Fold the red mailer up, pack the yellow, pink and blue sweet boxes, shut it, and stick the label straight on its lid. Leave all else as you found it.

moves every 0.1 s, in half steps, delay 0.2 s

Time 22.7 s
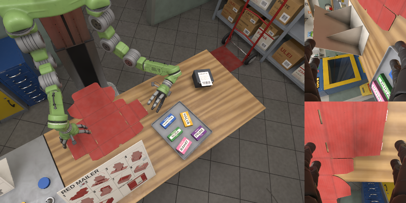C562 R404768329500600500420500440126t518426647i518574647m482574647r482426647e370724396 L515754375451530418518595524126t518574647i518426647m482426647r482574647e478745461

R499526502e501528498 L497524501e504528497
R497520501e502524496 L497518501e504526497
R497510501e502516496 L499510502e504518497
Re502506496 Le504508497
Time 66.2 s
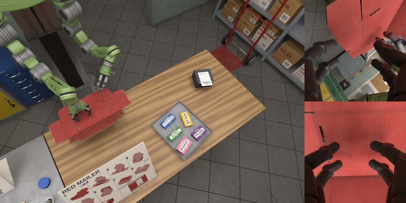C562 R403780370503600497584500555050t518467646i518533647m482533647r482468647e347739419 L422774421459559431533439428060t518538647i518462647m482462647r482538646e394772505

hold
hold
hold
hold
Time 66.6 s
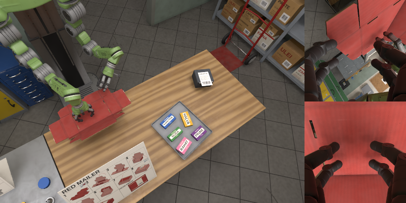C562 R407781370501600497584501555050t518467646i518533647m482533647r482468647e348739419 L426776421458559431534439428060t518538647i518462647m482462647r482538646e394772504

hold
hold
R509502489 L483514494
R519506479500498500500 L464526486500498500500
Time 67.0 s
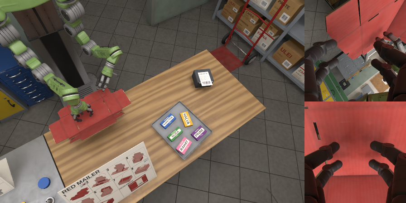C562 R406781370501600497584500555050t518467646i518533647m482533647r482468647e347739419 L425776421458559431533439428060t518538647i518462647m482462647r482538646e394772504

R515514481 L465534484
R505524492 L473538487
R499528497 L479540489
R497528501 L484540487
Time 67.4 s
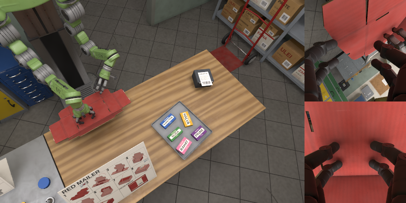C562 R409784366501600497583500555050t518467646i518533646m482532646r482468647e350738416 L419782417459559430534439428057t518538647i518464646m482462647r482538646e390775507

R496528502500500500500 L502522475
L520498465501498503500
Rt500501501i500501502 L524476468505494508500
Rr500499500 L520462477512490515500
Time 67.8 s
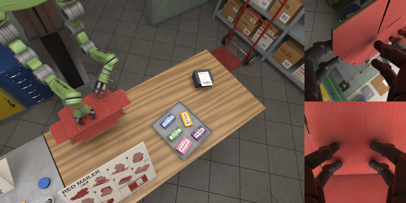C562 R409784366502600497583500556050t518467646i518532645m482533647r482467646e350738416 L418787414459559430534439428060t518538646i518462647m482462647r482538646e389776507

R494528501m500501500 L519460482518488519500m500503500
Rt500501501i500502502 L521468483524488523500m500506500
L521476483524486525500m500510500
Ri500502502 L519480482524484525500m500513499
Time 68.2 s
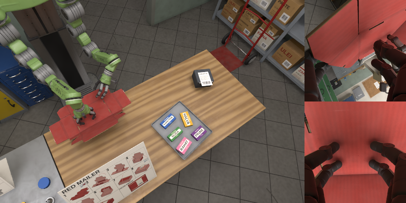C562 R409784366502600497583500556050t519467646i518533646m482533647r482467646e351738416 L422781410456561434546452426060t518538646i518462647m482454647r482538646e396773500

Rt500500501 L513476477524486523500m500515499
Ri500502503 L508472469523490520500m500516499
L502466461518494519500m500516499
Rt499500501 L498462456517498518500m500514499
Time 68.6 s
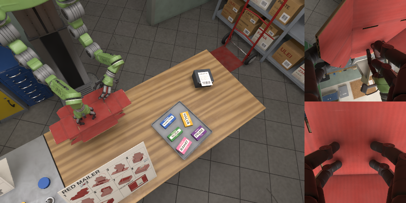C562 R410784366502600497583500555049t519467646i518533646m482533647r482467646e351738416 L426776406452564440560474424060t518538646i518462647m482456646r482538646e404767493

Rt499501501 L503470454513502513500m500512499
L510480452509506508500
L515494452502514501500
Ri500503502 L518504454495520497500i500505500m500499500
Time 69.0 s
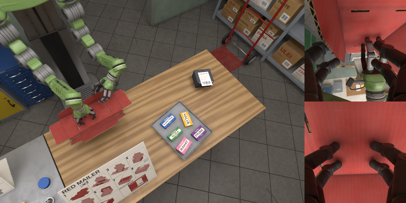C562 R410784366502600497583499555049t519467647i518532647m482533647r482467646e351738416 L426770397444564448561490422062t518538646i518460647m482465646r482538646e411759483

L515512459488524492500i500509500m500493501
L510516466484526487500i500511500m500492501
L504512479488516490500i500513499m500494500
Li500513499
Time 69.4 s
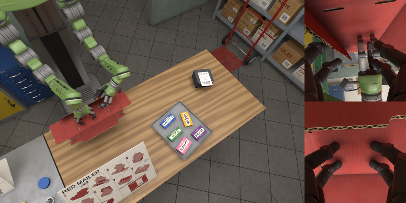C562 R410784366502600497583500555049t519467647i518532647m482533647r482467646e351738416 L429771389438564455547484413067t518538646i518455647m482467646r482538646e419753473

Ri500504502 L499504497i500514499m500498500
L499504497498500499500i500514499
Li500515499
Rt499500500 L499502497i500515499
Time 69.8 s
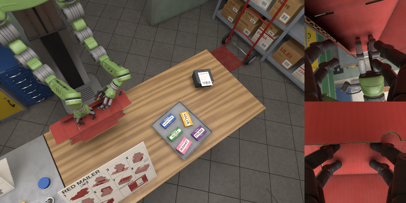C562 R409784366502600497583500555049t519467647i518533647m482533647r482467646e351738416 L430772387438564455543480412064t518538646i518457646m482462646r482538646e420752471

Li500516499
L500502500500498500500i500516499
L496496509507488504500i500516499
Rt499499501i500504502 L494488520512478510500i500516498
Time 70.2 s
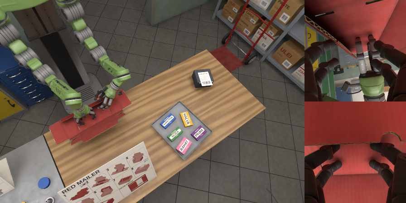C562 R409784366503600498584499555049t518467647i518533647m482533647r482467646e351738416 L430772387438564456543480412063t518538646i518459647m482462647r482538646e420752470

L488482533511474509500
L484478542507476507500i500507499
Ri500504502 L490466544505482503500i500502500
L503454543502488501500i500499500
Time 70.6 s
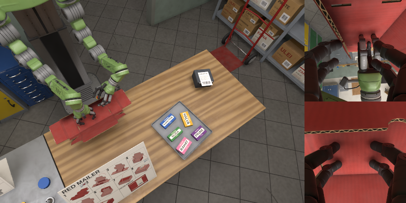C562 R409784366502600498583499555049t518467647i518533647m482533647r482467646e350738416 L428769393441564451557490419050t518538646i518472646m482462647r482538646e417754475

L531444537i500497500
Ri500505502 L559444531i500493500
L584460529500500500500i500492501
L595484526t500498500i500495501m500502500r500498500
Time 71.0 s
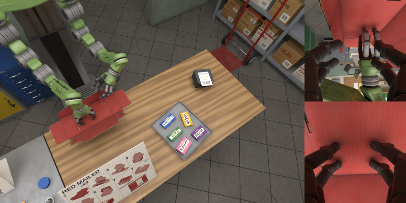C562 R409784366502600498583499555049t518468647i518533647m482533647r482467646e351738416 L432758401445564447563491423051t518538646i518470646m482462647r482538646e415753482

L596500515499496502500t500496500i500503500m500506500r500494500
Rt500498500 L592512498497492501500t500498500i500499500m500502500r500498500
L584526474494486501500i500499500
L575538451491482503500t500501500
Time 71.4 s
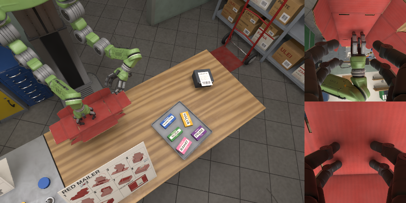C562 R409784366502600498583499555049t518467647i518533647m482533647r482467646e351738416 L452755406445563445565491424053t518535647i518466646m482465647r482535646e426744481

L567548438489480502500
Rt500499501i500506502 L554552432490480501500
L525558425493484500500
L499560425
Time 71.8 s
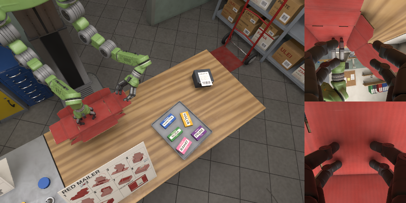C562 R410784366503600498583499555049t518467646i518532646m482533647r482467646e350738416 L468763395450558436573489433055t518536646i518465647m482464647r482536646e436744477

L491540451
Ri500506502 L494516480
Ri500506502
hold
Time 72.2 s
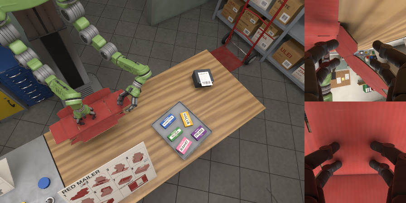C562 R410784366502600498583499556049t519467646i518533646m482533647r482467646e350738416 L469772383452556432576488436055t518536646i518465647m482464647r482536646e438744472

hold
hold
L498500496
hold
Rt499498502i500507503
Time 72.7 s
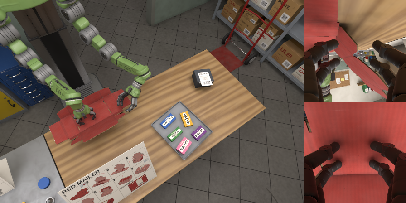C562 R410784366502600498583499556049t519467646i518533646m482533647r482467646e350738416 L469773383453556432577487437055t518536646i518464647m482464647r482536646e437745472

hold
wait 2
R497530501500498500500 L482510491500498500500
R499530497500496500500 L465520484
Rt499498500 L457526482500498500500
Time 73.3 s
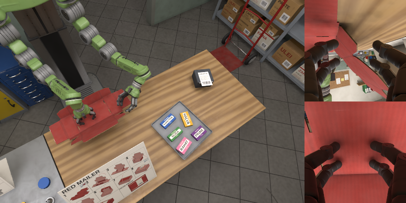C562 R409784366502600497583500555049t518468647i518533647m482533647r482467646e351738416 L469772383453556432577487437055t518536646i518465647m482464647r482536646e437745471

L457522482
Rt499498500i500506502 L454514489
L451504494
L450500496
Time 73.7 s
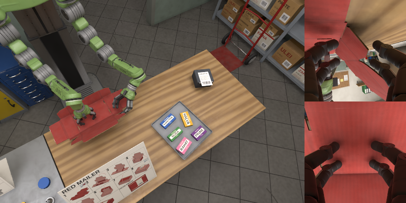C562 R410784365502600498582499557052t518466647i518535647m482533647r482467646e351737415 L460777379454556431578487438055t518536646i518465647m482464647r482536646e429752472

L453500495
Ri500504501 L458504499
L460508503r500495500
Ri500504501 L460510503t500498500i500502500m500502500r500496500
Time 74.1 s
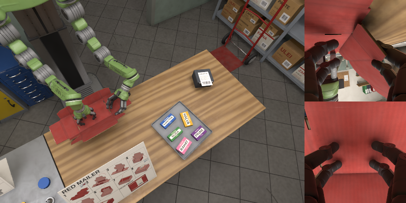C562 R410784365503600498582499557053t518466647i518535647m482533647r482467646e351737415 L451777379455556430578486439056t518537647i518464647m482464647r482540646e424756474

Rt500500501i500503502 L460512500t500492499i500511498m500511498r500483499
L469512496t500482497i500523495m500523495r500468497
Rt500502500 L479514496t500487498i500513497m500513497r500473499
Rt500504500 L484528495t500495499i500499500m500499500r500481500
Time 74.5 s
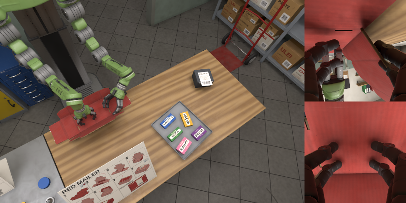C562 R410784365502600498582500557053t518464647i518532646m482533647r482467646e351737415 L445776381456555429579485440051t519537647i518471646m482470646r482553645e419760477

Ri500506502 L484542495i500492502m500492502
Rt499506500 L484554495
Ri500506502 L488556497
Rt499505500 L488550500r500472502
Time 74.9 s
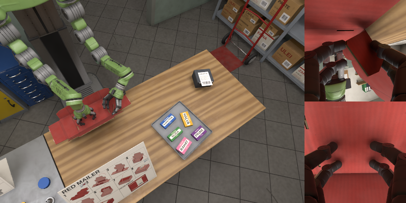C562 R410784365502600498582500557053t519464647i518533646m482533647r482467646e351737415 L444777380457554428579484441039t519532646i518476644m482476644r482556645e418761477

Rt500505500 L488544504t500498500i500499500m500499500r500470502
L488538507
Ri500503503 Lt499491499i500503500m500504499r500472500
hold
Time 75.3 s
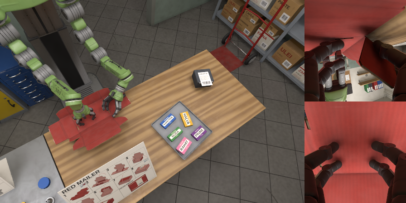C562 R409784365502600498582500557053t518466647i518535646m482533647r482467646e351737415 L444780379456554428577482439046t519537646i518475645m482473645r482556645e418762477

Rt500505500 Lt499491499i500495502m500501500r500497500
Ri500503502 Lt499493499i500492502m500496501r500504501
Rt499506499i500503502 Lt499494500i500491503m500494502r500506502
Lt499495500i500489503m500494501r500506501
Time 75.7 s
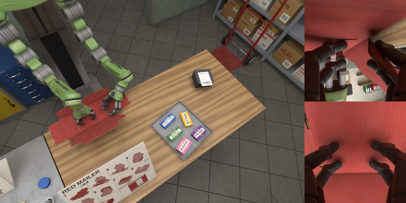C562 R409784365502600498582499557052t518466647i518534647m482533647r482467646e351737415 L443781379455555429578485439043t519539646i518479643m482476644r482530645e418762477

R499526504t500507499 Li500488503m500495501r500506500
R493504500496500499500i500503502 Lt500495500m500496500r500505500
R484474495492500497500t500504500 Lt500496500i500487503m500497500
R476438496494500498500t500498500 Lr500503500
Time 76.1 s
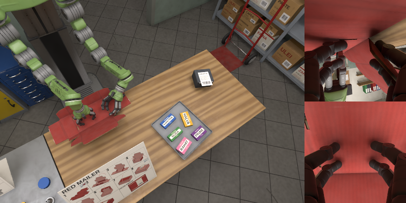C562 R410784365503600498582499557047t518470646i518533647m482533647r482467646e350738415 L443781379455555429578486439044t519540647i518479643m482469646r482537646e418761477

R468412501501502503500t500495501i500498499 Lm500498500
R463416505508504505500t500490500i500502498m500505500r500495500
R463428502513508506500t500492500i500502498 Lt499496500i500489504m500501500r500501500
R466452497517518504500 Lt499494500i500491504m500503500r500498500
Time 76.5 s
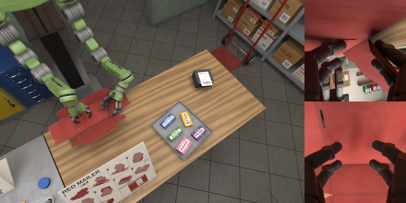C562 R405773364503600496582500557050t518470646i518536648m482533647r482467646e348733416 L443781379455555430578487439045t519539647i518478643m482467646r482538646e418761477

R471476490519526500500 Li500492504m500504500r500497500
R473494487521530497500 Li500492503
R474500485519532496500 Li500491503m500501500r500501500
R474502485519532496500e480488475 Lt500495499i500490503m500498500
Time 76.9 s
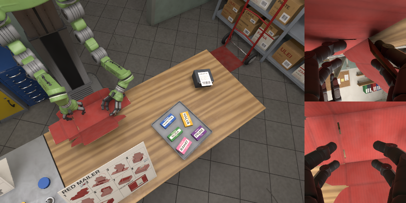C562 R398762364502600507589495546060t518462646i518538646m482538647r482462646e345721413 L443781379455555430578487439045t519539647i518478643m482469646r482537646e418761477

R474502488519532496500e481498474 Lt500496499i500489503r500503500
R474502488521534497500e481500474 Lm500497500
R473502487521534497500e480500475 Lt499496500i500488504r500503500
R474504485519532496500e478502479 Lt499496500
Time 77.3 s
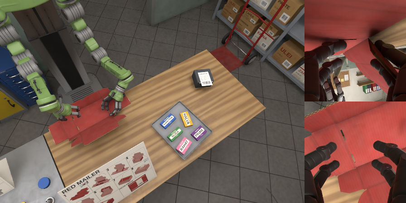C562 R392762362508598521597487522060t518462646i518538646m482538647r482462646e341718408 L443781379455555430578487439045t519539647i518478643m482468646r482537647e418761477

R474504488518532498500e478504479
R474502488518532498500e476506482 Lt499494500i500490504m500502500r500499500
R474502488519532496500e476506482 Lt500493500i500492504m500504500r500498500
R474504488519532496500e472508484 Lt500493499i500492503
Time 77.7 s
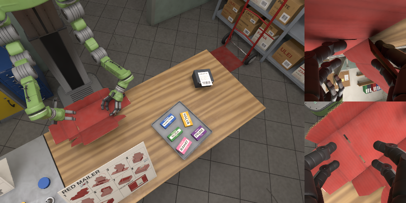C562 R387763359517593532599484495060t518462646i518538646m482538647r482462646e336718403 L443781379455555430578487439045t519540647i518478643m482467646r482538647e418761477

R474504488519532496500e474508485 Li500491503m500501500
R473504487519532496500e473510487 Lt499495499i500490503m500499500r500501500
R474502488519532496500e472510489 Li500489503m500498500r500502500
R474502488519532496500e472512491 Lt499496500m500497500r500503500
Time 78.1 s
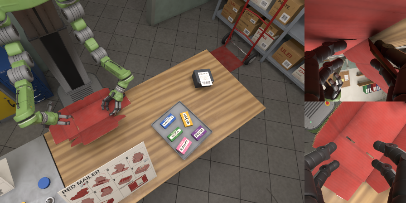C562 R382763357528588539594484469060t518462646i518538646m482538647r482462646e330719400 L443781379455555430578487439044t519539647i518478643m482470646r482537647e418761477

R474502488521534497500e470514495 Li500488504
R473502490521534497500e471514498 Lr500503500
R473502490518532498500e472520499 Le497504501
R474504488518532498500e471522500 Lt500495500i500489504m500501500r500501500
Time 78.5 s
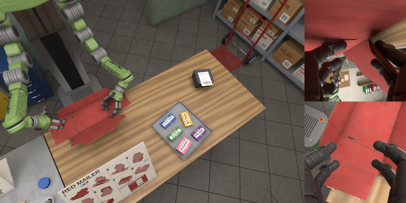C562 R376763354541580543582488444060t518462646i518538646m482538647r482462646e323722398 L443781379455555430578487439045t519540647i518478643m482467646r482538647e418761477

R476506489519532496500e473520501 Lt500494500i500491504m500502500r500499500
R480510480517530497500e477520492 Lm500503500r500498500e497504501
R484522466514526497500 Lm500502500
R496538445508522498500 Li500490504m500499500r500501500
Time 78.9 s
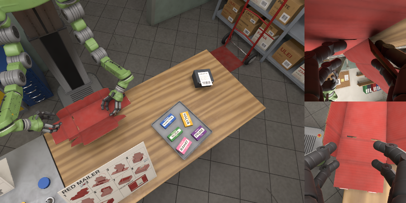C562 R370764351555572542563497423060t518462646i518538646m482538647r482462646e316727398 L443781379455555430578487439045t519539647i518479643m482468646r482538647e418761477

R510554430503520499500 Lt499495499i500489503
R536558430498522499500 Lt499496499i500488503m500498500
R558554445497528501500 Lr500503500
R546536470496520502500 Li500488504m500498500
